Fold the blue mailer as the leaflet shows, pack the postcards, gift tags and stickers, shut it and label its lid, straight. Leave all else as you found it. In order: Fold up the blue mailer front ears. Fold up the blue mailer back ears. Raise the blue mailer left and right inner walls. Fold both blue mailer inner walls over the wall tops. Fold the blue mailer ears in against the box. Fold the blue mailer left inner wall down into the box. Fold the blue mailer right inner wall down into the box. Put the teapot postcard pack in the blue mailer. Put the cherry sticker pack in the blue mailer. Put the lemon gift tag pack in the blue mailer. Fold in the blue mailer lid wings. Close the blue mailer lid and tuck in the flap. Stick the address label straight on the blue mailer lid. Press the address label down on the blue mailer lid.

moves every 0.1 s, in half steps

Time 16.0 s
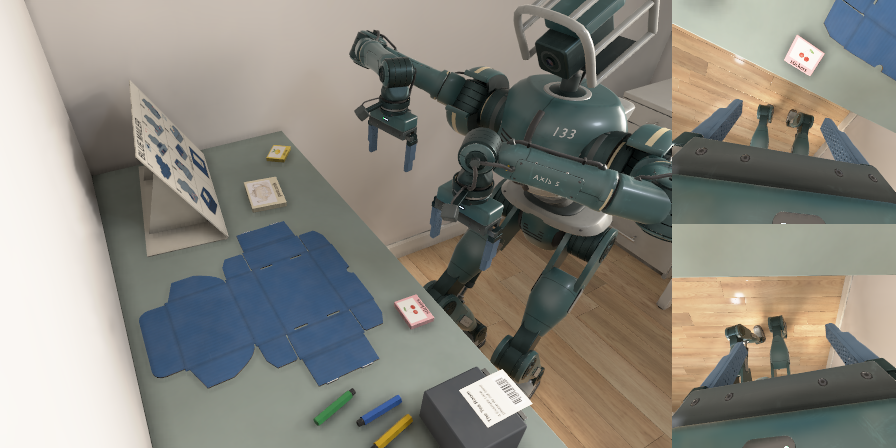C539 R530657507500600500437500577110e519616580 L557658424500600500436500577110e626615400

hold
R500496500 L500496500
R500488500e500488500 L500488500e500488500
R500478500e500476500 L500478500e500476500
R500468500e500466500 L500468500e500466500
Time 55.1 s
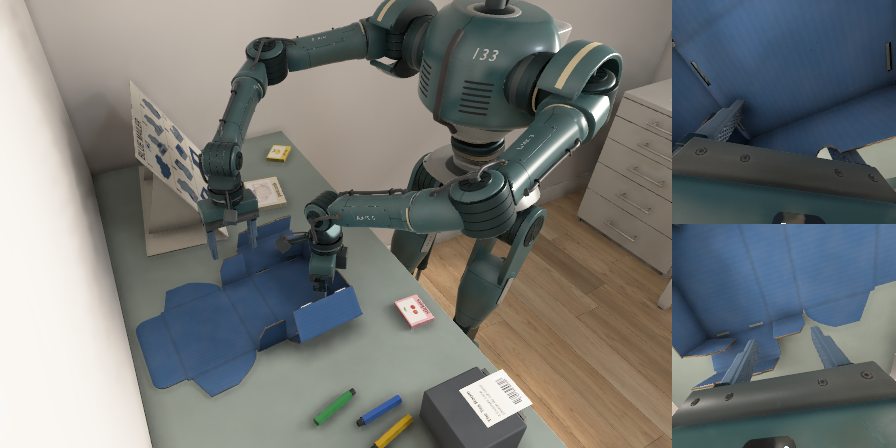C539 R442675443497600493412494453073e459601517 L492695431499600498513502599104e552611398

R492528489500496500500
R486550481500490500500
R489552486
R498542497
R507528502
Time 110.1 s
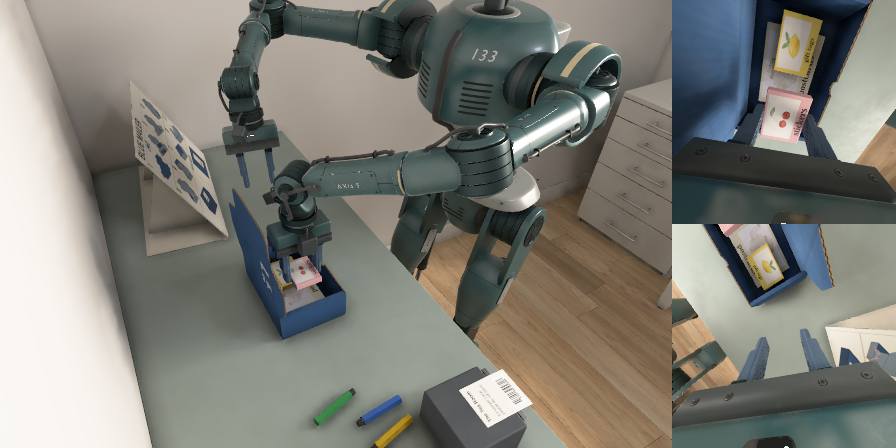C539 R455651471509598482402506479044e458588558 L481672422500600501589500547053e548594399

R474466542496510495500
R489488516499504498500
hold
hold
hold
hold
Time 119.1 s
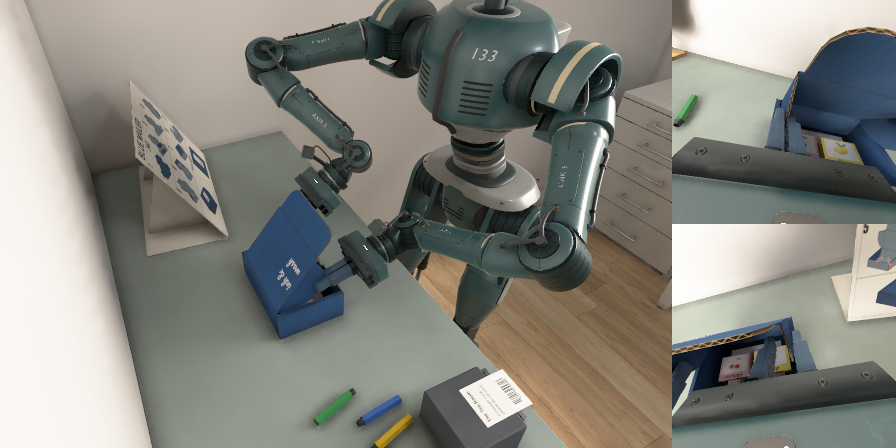C539 R467664453424551460455501589024e459601518 L488670412414524454453498588002e579627386

R537474520500500500503
R545470521500500500529e505496484
R530472507510486497500e497470500
R502478486522464493540e488442534
R489476476530452490532e484422559
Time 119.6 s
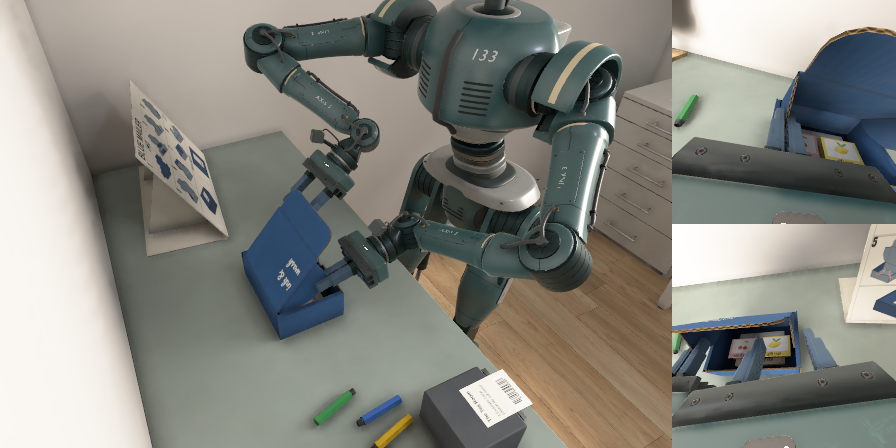C539 R474657455430556456444495582053e458595520 L488670412414524454452499588002e579627386

R495470476534446489540e491412562
R503462478536442488537
R506458478538438487539
R506456478538440487500
R506458478538440487500
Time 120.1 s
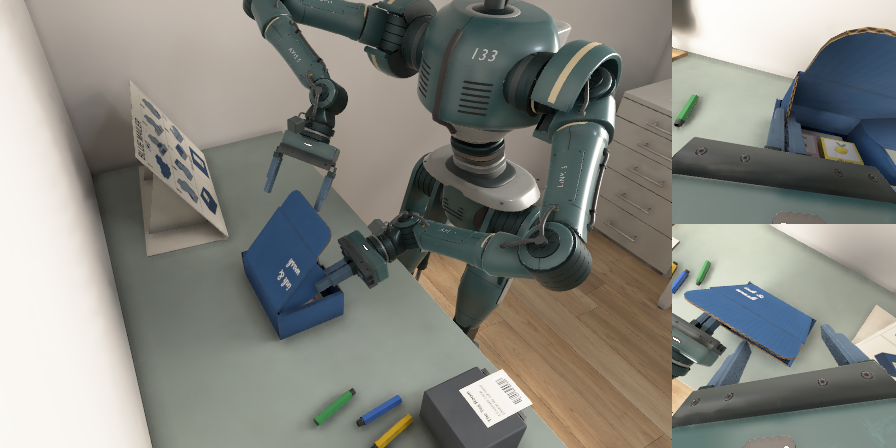C539 R474645448468581451406482530103e459572535 L488670412415524454452499588002e579627386

R504462475536442488500
R500466470533444488500
R497472462533444488500e503504463
R489482451536444488500e496532438
R479494441534446489500
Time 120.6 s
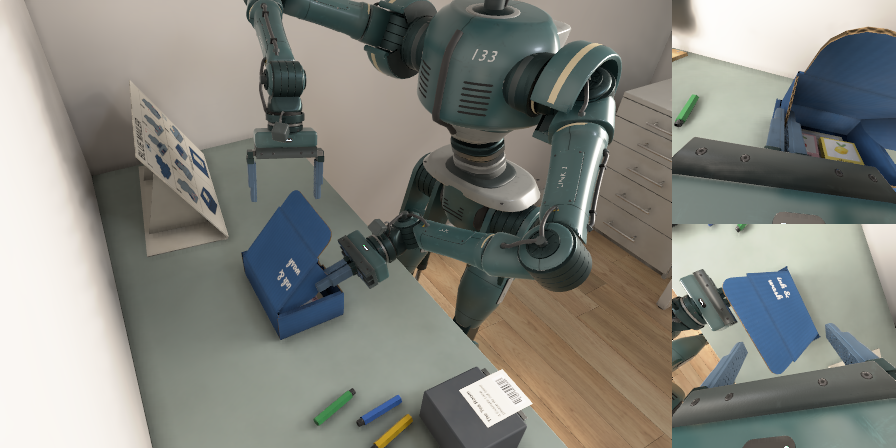C539 R472637437499596472404491474110e461567527 L488670412415524454452499588002e579627386

R469508428527452490500
R467516432520464493500
R479514461510482497500
hold
hold
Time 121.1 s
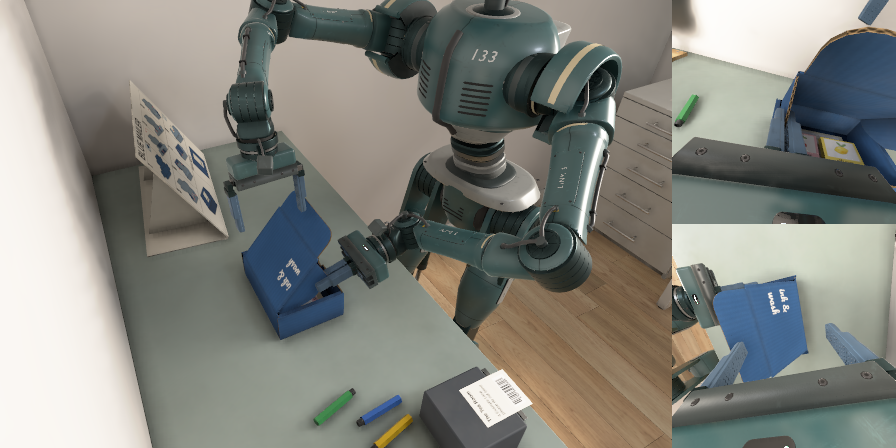C539 R467640426508599485412500453110e464575508 L488670412415524454452499588002e579627386

hold
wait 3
R498498501
hold
hold
hold
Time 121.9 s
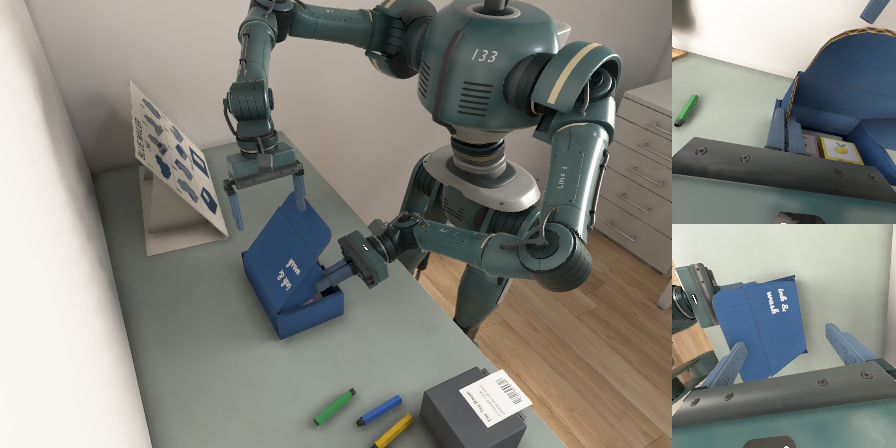C539 R467640426508599485411500454110e464575509 L488670412415524454452499588002e579627386

R505510504
R512518509
R514518512500502500500
R514516509
R519518509e500496503
